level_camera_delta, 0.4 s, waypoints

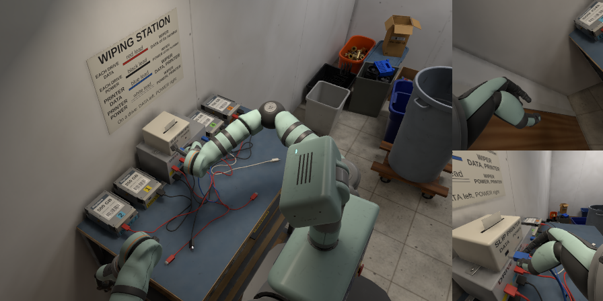R -156 955 931, -62 66 43, 56 -1 83, 2, tips 13 29 104, 14 50 105, 6 38 53. L -285 900 391, -2 98 -17, 99 0 -14, 16, tips 13 -19 104, 13 -59 105, 6 -36 62. Base. Camera 1132, 0 71 70, 100 0 0

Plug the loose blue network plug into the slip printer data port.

R498514514500501500498t502510497i500490497m500501499 L499500500500500500500t500500500i500500500m500499500 B500500500
